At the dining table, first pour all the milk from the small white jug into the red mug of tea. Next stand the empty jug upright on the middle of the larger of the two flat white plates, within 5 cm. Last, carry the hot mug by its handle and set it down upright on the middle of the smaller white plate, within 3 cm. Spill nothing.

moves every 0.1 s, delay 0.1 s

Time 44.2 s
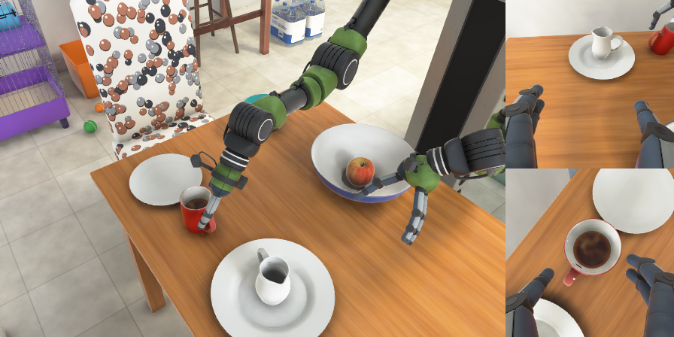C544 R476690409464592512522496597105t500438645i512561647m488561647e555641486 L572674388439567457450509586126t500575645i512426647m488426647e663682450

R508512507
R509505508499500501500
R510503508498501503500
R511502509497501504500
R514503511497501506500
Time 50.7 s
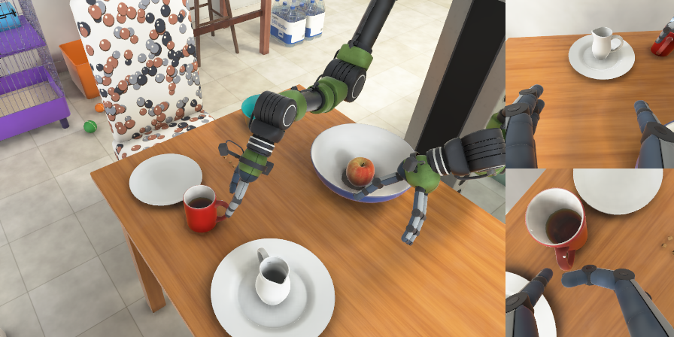C544 R490692420464593506516500599046t500436646i512480612m488520647e566660499 L572674388439567457450509586126t500575645i512426647m488426647e663682450

R487530494498500492500
R489522487499500494500
R492513481
R495506480
R498501482
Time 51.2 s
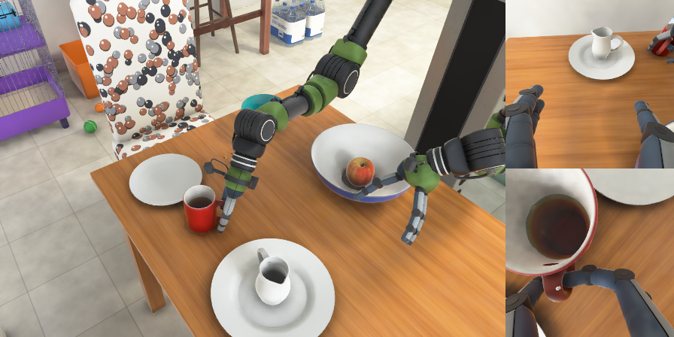C544 R485704417474596505516500599046t500436646i512480612m488520647e560654496 L571674388439567457450509586126t500575645i512426647m488426647e663682450

R500498486
R501498490
R501498494
hold
hold
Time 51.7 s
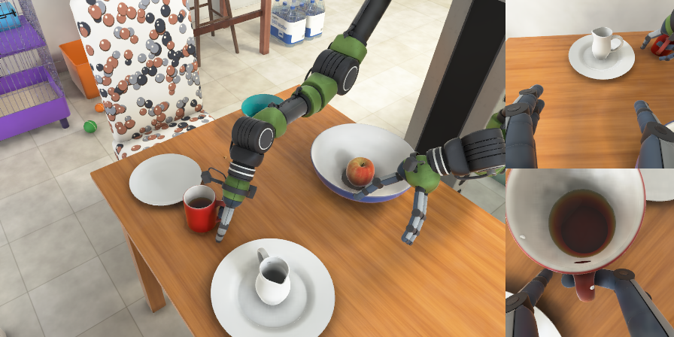C544 R484704411474597505516500599046t500436646i512480612m488520647e558649492 L572674388439567457450509586126t500575645i512426647m488426647e663682450

hold
hold
Rt500518500m500483495
Rt500532501m500480492
Rt500531501m500481492
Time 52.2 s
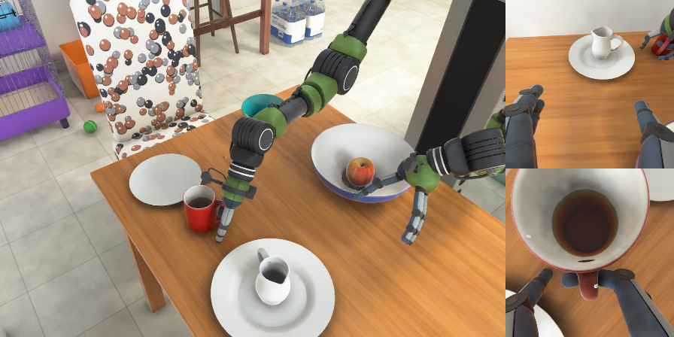C544 R484704411474597504516500599042t500439646i512480612m488517647e558649492 L572674388439567457450509586126t500575645i512426647m488426647e663682450

Rt500524500m500484491
Rt500521499m500484489
Rt500518498m500483488
Rt500512499m500484487
Rt500510498m500488488
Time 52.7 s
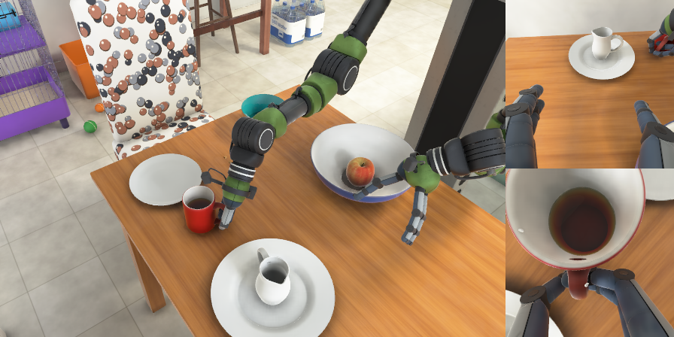C544 R484704411474597504516500599000t500479646i512480612m488490633e558649492 L572674388439567457450509586126t500575645i512426647m488426647e663682450

Rt500510498m500494491
Rt500506499m500501498
Rt500503499m500504502
Rm500504503
Ri500499499m500504504
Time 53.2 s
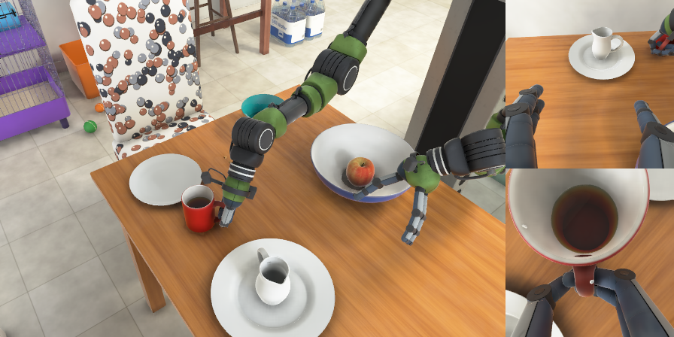C544 R484704411474597504516500599000t500485646i512481612m488487628e558649492 L572674388439567457450509586126t500575645i512426647m488426647e663682450

Rt500501499m500506506
Ri500498498m500508508
R500499501500500505500m500509508
R500499501501500511500i500498498
R500498501503500517500t500502500i500498498m500502500
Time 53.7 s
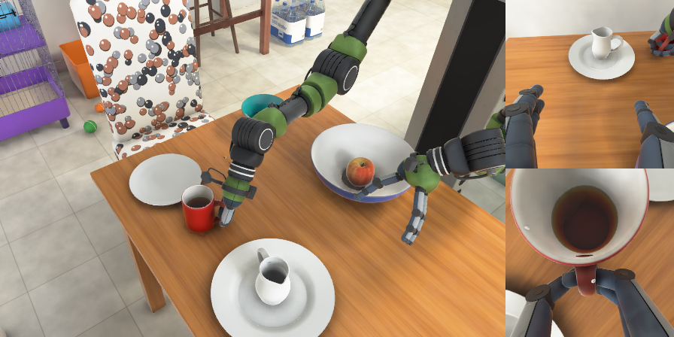C544 R484704411474596504516500599000t500484646i512480612m488494635e558649492 L572674388439567457450509586126t500575645i512426647m488426647e663682450

R500497501503500521500t500504500m500496495
R500494501503500520500t500505500i500499499m500492492
R500491501502500516500t500506499m500488490
R500486501502500511500t500507498m500486488
R500484501t500508497m500485487
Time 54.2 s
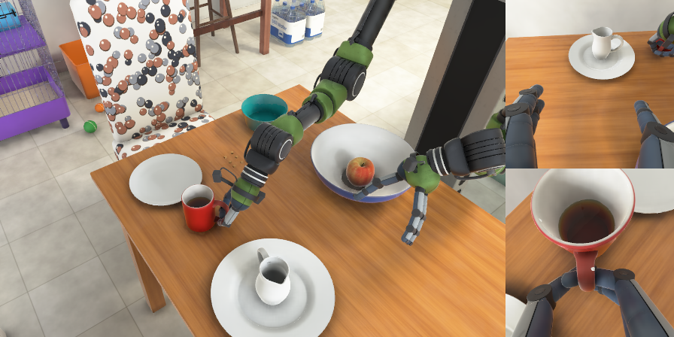C544 R483703411452587508516500599000t500485647i512480612m488494634e565655493 L572674388439567457450509586126t500575645i512426647m488426647e663682450

R501483501t500509495i500500499m500486486
R501483500t500510494m500486487
R501486501
hold
Rt500501501i500501501m500501502
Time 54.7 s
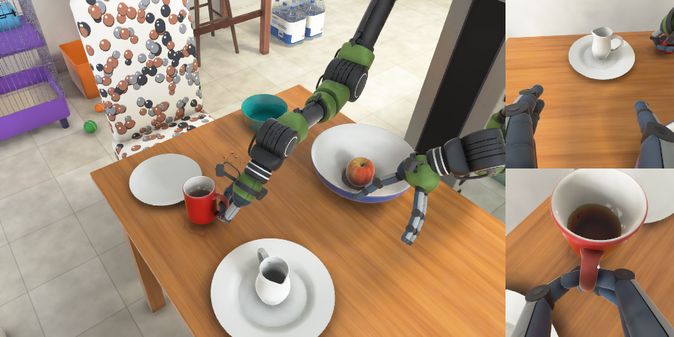C544 R483698411448585509516500599000t500485645i512480611m488490630e566656493 L571674388439567457450509586126t500575645i512426647m488426647e663682450

R501497501t500502502i500501502m500502504
Rt500503502i500501503m500502505
Rt500506501m500500503
Rt500507499i500499500m500497500
Rt500507496i500498497m500495496
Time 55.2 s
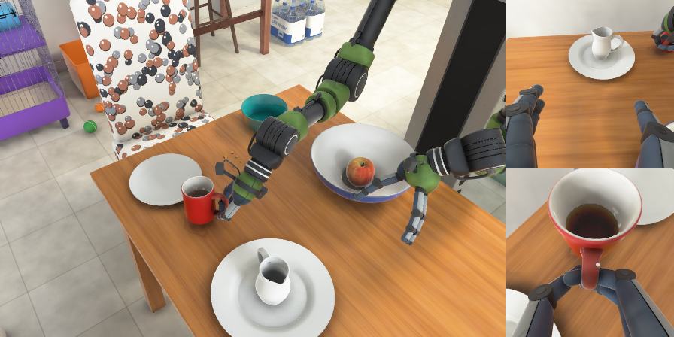C544 R483697411448585509516500599000t500485648i512482614m488493635e566656493 L571674388439567457450509586126t500575645i512426647m488426647e663682450

hold
hold
Rt500500498i500498497m500496496
Rt500501497i500498496m500495494
Ri500497495m500494492
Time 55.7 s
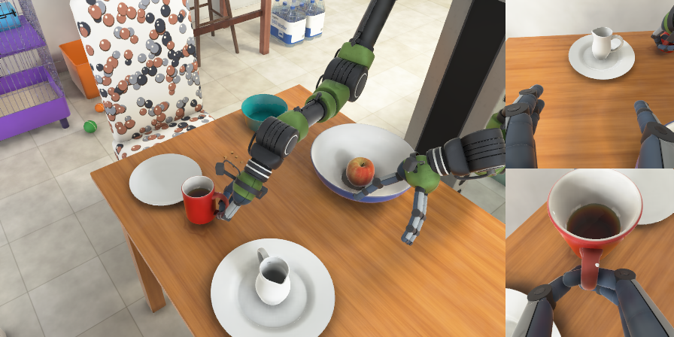C544 R483697411448585509516500599000t500485646i512481613m488492633e566656493 L571674388439567457450509586126t500575645i512426647m488426647e663682450

R501496501t500505497m500494493
R501494501t500507498m500494494
R500490501501500502500t500509499i500499499m500494497
R500485501
R497482505502499502500
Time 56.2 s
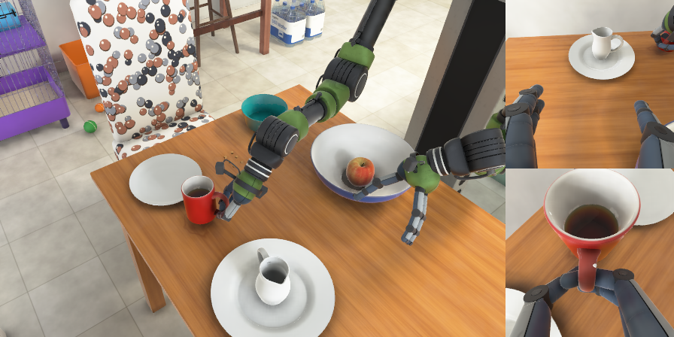C544 R483697411448585509516500599000t500484645i512479610m488491630e566656493 L571674388439567457450509586126t500575645i512426647m488426647e663682450

R491481512503498501500
R483483522503497501500
R476487531503496501500
R471491539503495501500
R468494543503494501500
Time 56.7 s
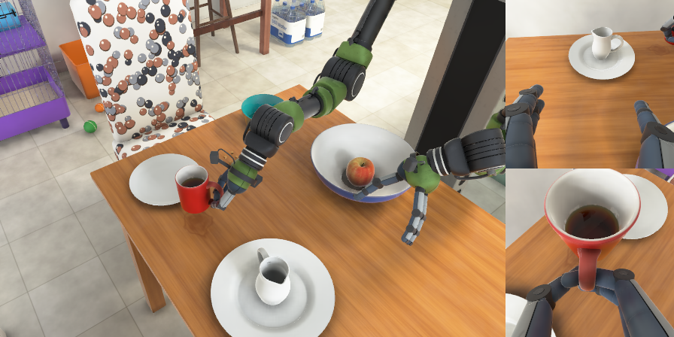C544 R479691416447584510513497599000t500485646i512480612m488491631e564656495 L572674388439567457450509586126t500575645i512426647m488426647e663682450

R466494545503494501500
R465495546502494501500
R466495545502494501500
R468496543501494501500
R471501538500495501500
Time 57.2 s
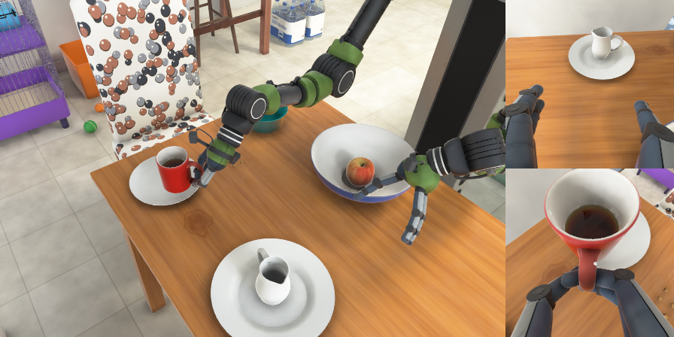C544 R465689433446584508505494600000t500485646i512480612m488491631e559658504 L571674388439567457450509586126t500575645i512426647m488426647e663682450

R476507532500496501500
R482514524500497501500
R490519515
R496520508
R499517504
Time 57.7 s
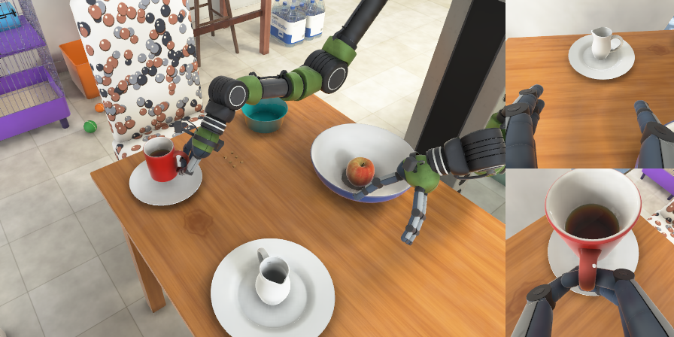C544 R456693444446584506500493600000t500485646i512480612m488491631e555659510 L571674388439567457450509586126t500575645i512426647m488426647e663682450

R501512501
R501507500
R501503500
hold
hold
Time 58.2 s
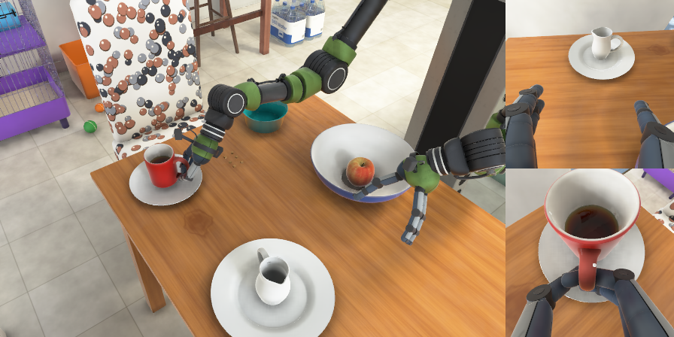C544 R455699445446584506500493600000t500485646i512480612m488491631e555660511 L571674388439567457450509586126t500575645i512426647m488426647e663682450

hold
hold
hold
hold
R502497500
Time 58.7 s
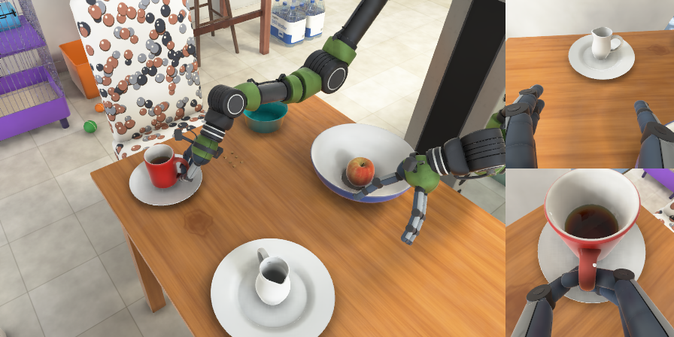C544 R455699445446584506500493600000t500485646i512480612m488491631e555660511 L571674388439567457450509586126t500575645i512426647m488426647e663682450

hold
hold
R502498500500499502500
R501500501
R501503501499500503500
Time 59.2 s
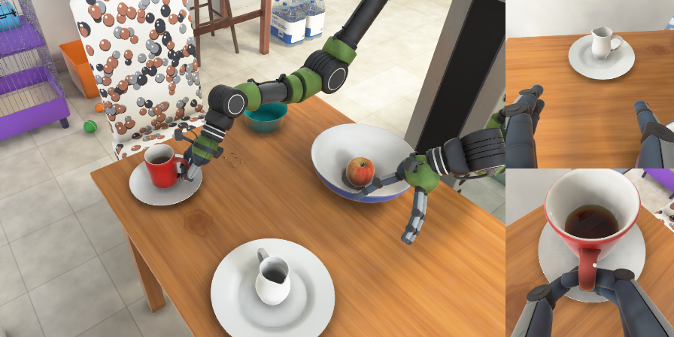C544 R456699445446584505500493600000t500485646i512480612m488491631e556660511 L571674388439567457450509586126t500575645i512426647m488426647e663682450

R500504502498500503500
R500505502498501503500
R501505502498500503500
R501505502
R501504502
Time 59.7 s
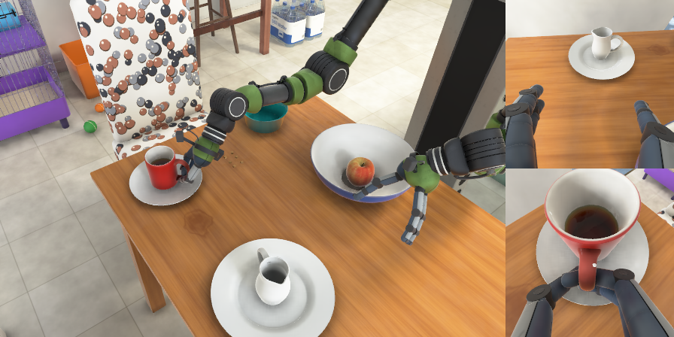C544 R455701445444583504500495600000t500485646i512480612m488491631e557662512 L571674388439567457450509586126t500575645i512426647m488426647e663682450

R501502501
R501501501
R501501500
R501501500500500501500
R501498501
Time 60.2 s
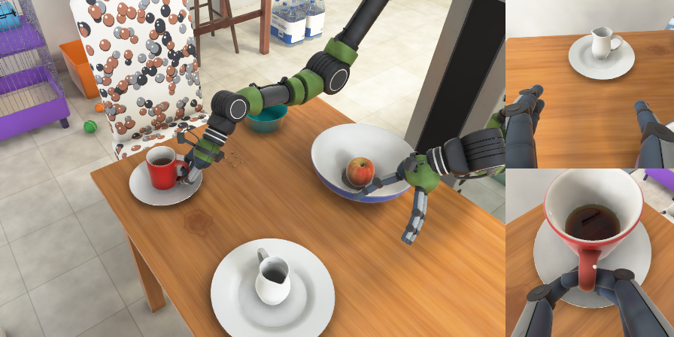C544 R455703446443582503499496600000t500485646i512480611m488491631e557662512 L571674388439567457450509586126t500575645i512426647m488426647e663682450

R501497501
hold
hold
hold
hold
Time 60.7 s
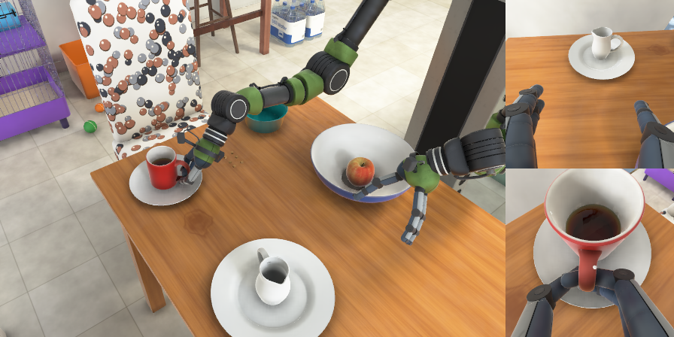C544 R455703446443582503499496600000t500485646i512480611m488491631e557662512 L571674388439567457450509586126t500575645i512426647m488426647e663682450

Rt500485500i500504509m500508508
R502498500t500485499i500510512m500517510
Rt500486498i500512514m500518510
Rt500484499i500514513m500519509
Rt500491500i500515512m500519508
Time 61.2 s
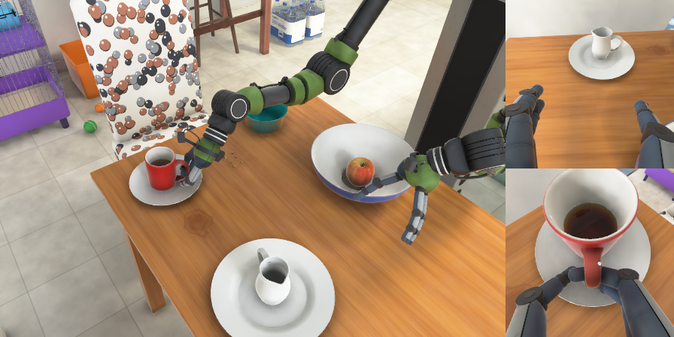C544 R455702445442582503499496600005t500473645i512487622m488501638e557662512 L572674388439567457450509586126t500575645i512426647m488426647e663682450

Rt500496501i500516511m500520507
Ri500517510m500521506
R500501501i500518509m500515503
Ri500519508m500501500
Ri500520506m500493498
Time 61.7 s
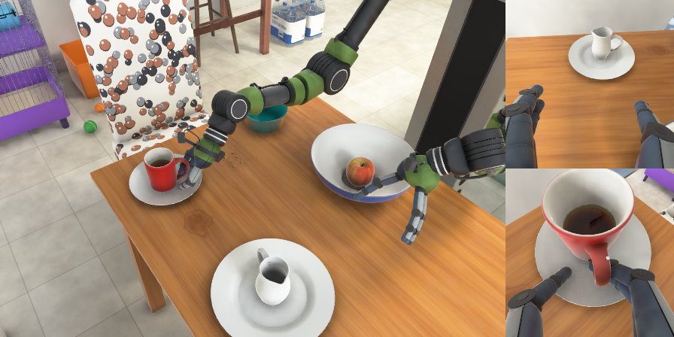C544 R455703446442582503499496600036t500465645i512510638m488527648e558662512 L571674388439567457450509586126t500575645i512426647m488426647e663682450

Ri500520504m500490497
Ri500515503m500494498
Ri500505503m500497500
Rt500501500i500498502
R501498500t500498500i500501501m500516501
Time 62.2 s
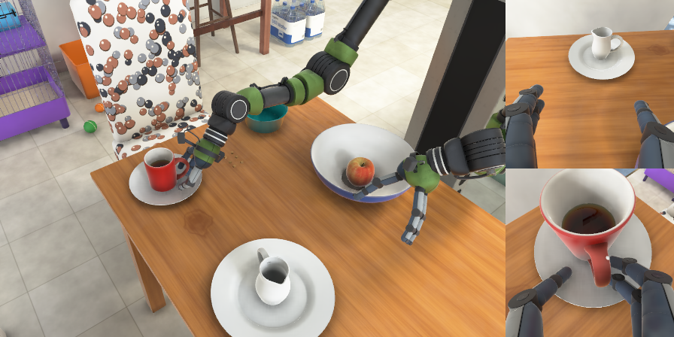C544 R455703446442581503500496600044t500465645i512534646m488519645e557662512 L571674388439567457450509586126t500575645i512426647m488426647e663682450

R503491500t500490500i500511500m500524501
R505483500t500481500i500520500m500531500
R512469499t500478500i500523500m500527500
R518458498
R526450497
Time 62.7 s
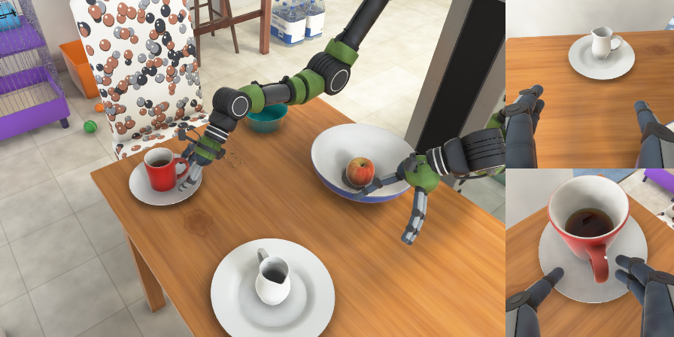C544 R456699445442581503499496600082t500450646i512549647m488548647e558663512 L571674388439567457450509586126t500575645i512426647m488426647e663682450

R530447497500500499500
R530450497
R528455497
R521466499
R516476499
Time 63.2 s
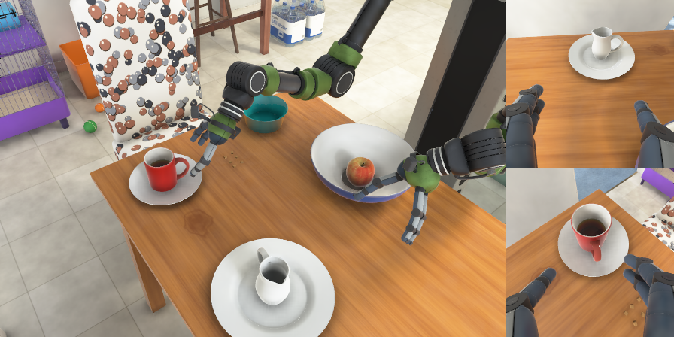C544 R467680444443582503499496600099t500442646i512557647m488557647e561664511 L572674388439567457450509586126t500575645i512426647m488426647e663682450

hold
R505493500
hold
hold
hold
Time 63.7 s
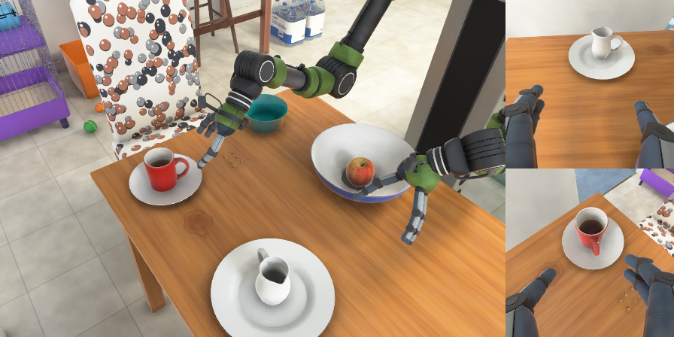C544 R471674443443582503499496600099t500441646i512557647m488557647e562664510 L571674388439567457450509586126t500575645i512426647m488426647e663682450

hold
hold
hold
hold
hold
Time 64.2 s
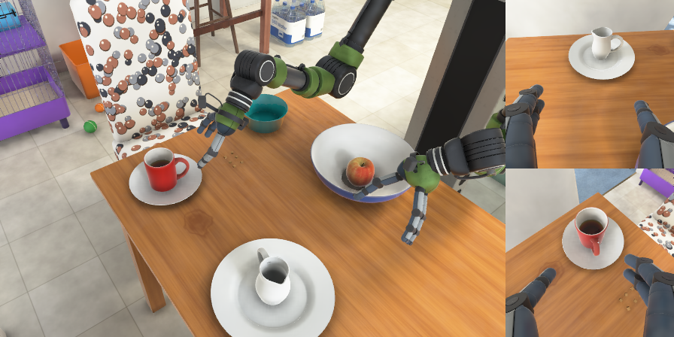C544 R471674443443582503499496600099t500441646i512557647m488557647e562664510 L571674388439567457450509586126t500575645i512426647m488426647e663682450

hold
hold
hold
hold
hold
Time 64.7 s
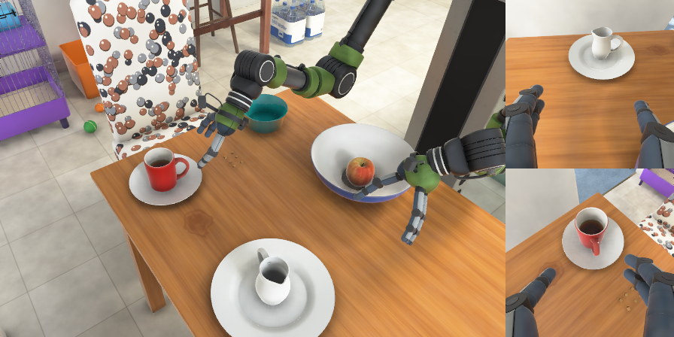C544 R471674443443582503499496600099t500441646i512557647m488557647e562664510 L572674388439567457450509586126t500575645i512426647m488426647e663682450

hold
hold
hold
hold
hold
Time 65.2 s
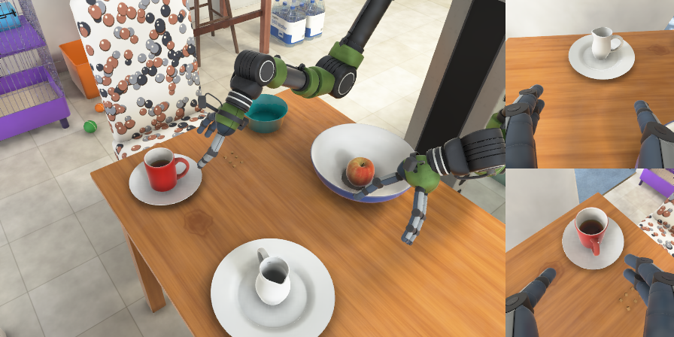C544 R471674443443582503499496600099t500441646i512557647m488557647e562664510 L572674388439567457450509586126t500575645i512426647m488426647e663682450

done
